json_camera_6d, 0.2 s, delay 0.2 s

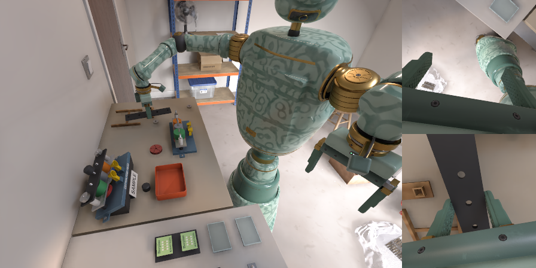R -263 -104 967, -1 76 65, 32 61 -72, 48. L 296 113 425, -2 77 63, -54 -54 65, 110. Base. Camera 1528, 2 -77 -63
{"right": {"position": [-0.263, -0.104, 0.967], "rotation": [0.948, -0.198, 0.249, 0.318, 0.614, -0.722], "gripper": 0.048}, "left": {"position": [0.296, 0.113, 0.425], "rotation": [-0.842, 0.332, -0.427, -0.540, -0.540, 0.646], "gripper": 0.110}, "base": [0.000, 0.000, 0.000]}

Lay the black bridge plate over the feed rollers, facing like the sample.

{"right": {"position": [-0.242, -0.101, 0.949], "rotation": [0.808, -0.369, 0.459, 0.589, 0.530, -0.610], "gripper": 0.038}, "left": {"position": [0.297, 0.113, 0.425], "rotation": [-0.842, 0.331, -0.427, -0.540, -0.540, 0.646], "gripper": 0.110}, "base": [0.000, 0.000, 0.000]}
